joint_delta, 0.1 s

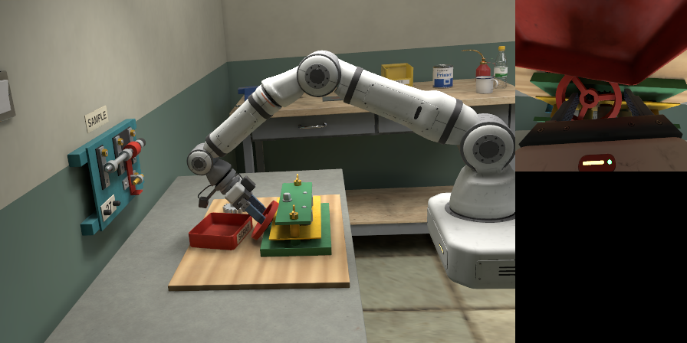R joints 7 59 70 -4 93 -14, 581 -75 62, -67 1 -74, 10 -99 -11, 85. Torso joints 509. Base. Camera 389 1242 589, 15 -95 -29, -99 -13 -8

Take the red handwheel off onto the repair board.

R500501499500500500460 B500500500
